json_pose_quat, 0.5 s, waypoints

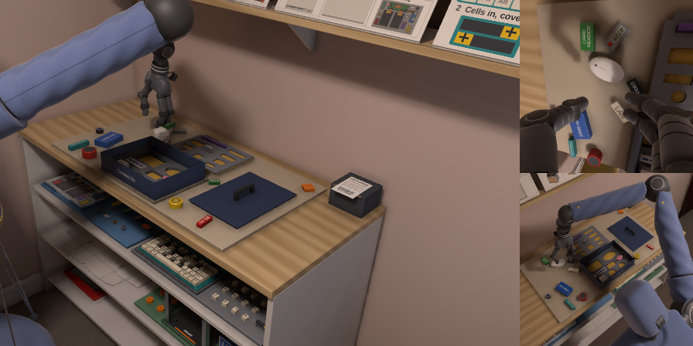R 729 98 112, -6 20 -98, 22 -95 -21, 60, tips 0 -42 177, 15 40 178, -15 40 178. Base. Camera 12 -1432 782, 55 69 -47, 80 -59 7
{"arm": {"position": [0.729, 0.098, 0.112], "rotation": [0.106, -0.988, -0.112, 0.021], "gripper": 0.060, "thumb": [0.000, -0.042, 0.177], "index": [0.015, 0.040, 0.178], "middle": [-0.015, 0.040, 0.178]}, "base": [0.000, 0.000, 0.000]}

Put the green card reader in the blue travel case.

{"arm": {"position": [0.824, 0.186, 0.071], "rotation": [0.006, -0.993, -0.119, 0.003], "middle": [-0.015, 0.041, 0.178]}, "base": [0.000, 0.000, -0.001]}
